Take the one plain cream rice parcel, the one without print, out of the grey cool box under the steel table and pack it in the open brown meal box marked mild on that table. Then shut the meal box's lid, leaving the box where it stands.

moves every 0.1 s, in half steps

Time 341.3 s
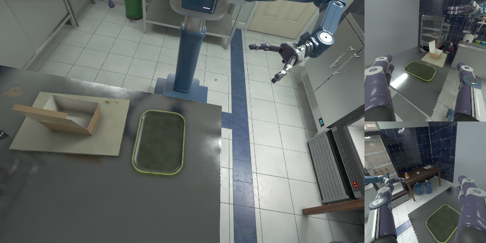C558 R474561379578509438437512423126t500425646i512574647m488574647e428528498 L581604374408513462461494592126t500575645i512426647m488426647e668579473

R499498506 L513494529503504499500
R494504506504500500500 L514486527502504497500
R495516509508498502500 L508496526506502494500
R502534515515498507500 L508494521510502492500
R511552521522496513500t500501500i500499500m500499500 L510492515514504485500
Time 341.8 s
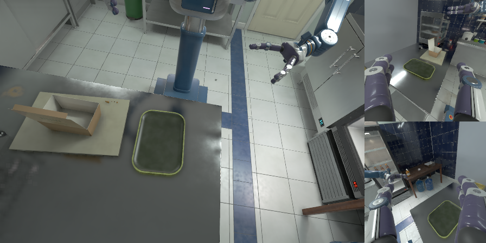C558 R475566380578516440438515423126t500425646i512574647m488574647e428528497 L581602373408518465463492593126t500575645i512426647m488426647e665569471

R516566524529494518500t500503501i500498501m500498501 L508490510517506480500
R515576525534494518500t500507503i500495502m500495502 L502490504521506477500
R515584530535496519500t500502501i500499501m500499501 L498488499523508477500
R515586533535496519500t500504501i500497501m500497501 L498488496522510476500
R518590539535498519500t500499499i500501499m500501499 L498488496522510476500
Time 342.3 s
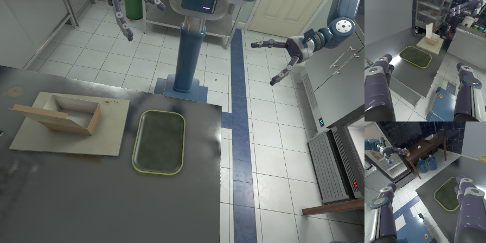C558 R480588386576544453438528426123t500430647i512570648m488570648e433525493 L579600370412541477468483593126t500575645i512426647m488426647e650546463

R520590545535498519500t500505501i500496501m500496501 L496488495521510477500
R518592551533500520500t500499499i500501499m500501499 L498488496521510477500
R516592554530502520500t500506501i500496501m500496501 L497488498521510477500
R515590560528506519500t500498499i500501499m500501499 L499486509519510481500
R513586564525508520500t500505501i500496501m500496501 L506484520514510488500
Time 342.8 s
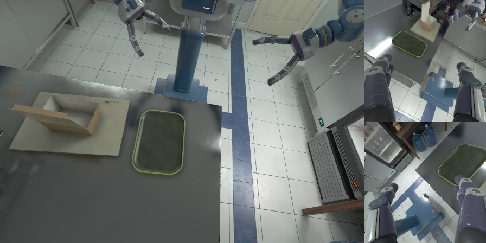C558 R485613399566567466432536436118t500433647i512568648m488568648e438523488 L577598369420560495473472592126t500575645i512426647m488426647e632534454

R513584571523510521500t500498499i500502499m500502499 L516484535508508498500
R513580575520512521500t500504501i500497501m500497501 L523484547502504508500
R510576576518514520500t500498499i500502499m500502499 L527488549499500518500
R507570577516514519500t500504500i500497500m500497500 L526490546495498523500
R504558563511512516500t500498499i500502499m500502499 L520494536495498520500
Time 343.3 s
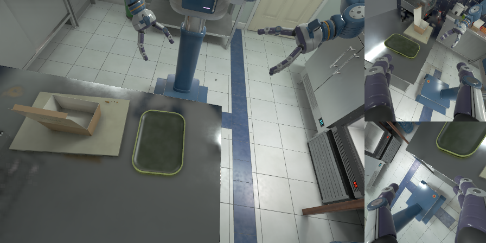C558 R488634417550582472420532450114t500436647i512567648m488567648e445521485 L581595379413550497479470593126t500575645i512426647m488426647e643538461

R501538545507508511500t500504500i500497500m500497500 L513496524496498514500
R498522527505504508500t500495499i500502499m500502499 L509498517498498508500
Rt500495499 L504498512
Rt500495498
Rt500498499
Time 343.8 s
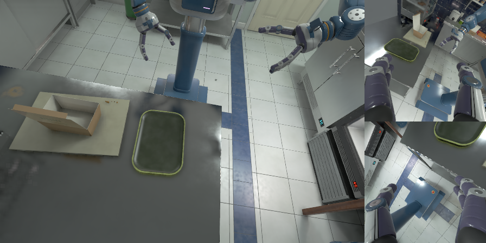C558 R488638421546585473417530453120t500431646i512568647m488568647e449519483 L582595380411545495480471594126t500575645i512426647m488426647e649543465

hold
hold
R497496505
R496496507 L507498511
R496496507
L506496513
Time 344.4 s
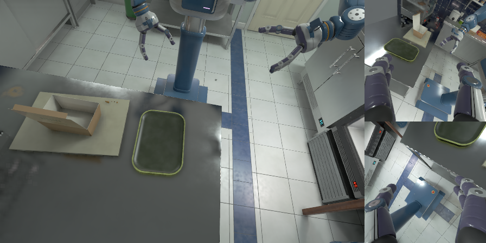C558 R488638422546585473417530453120t500431646i512568647m488568647e449519483 L582595381411545495480471594126t500575645i512426647m488426647e649543465

hold
hold
L506500509
R495502504 L506502509
R495508504e514520462 L505508510e461492453
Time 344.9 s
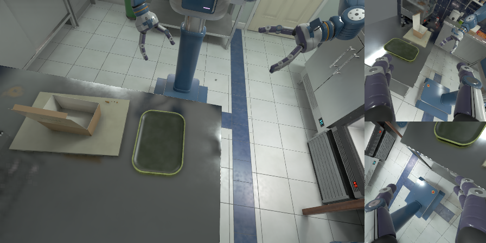C558 R488639422546585473417530453120t500431646i512568647m488568647e449519483 L582595381411545495480471594126t500575645i512426647m488426647e649543465

R495514504e516528463 L505516510e460502455
R498520503e517534464 L505522510e460508455
R498528503e518538462 L508526510e460514455
R497536505e517546461 L508534510e461520456
R497542505e515550460 L506542509e462526454
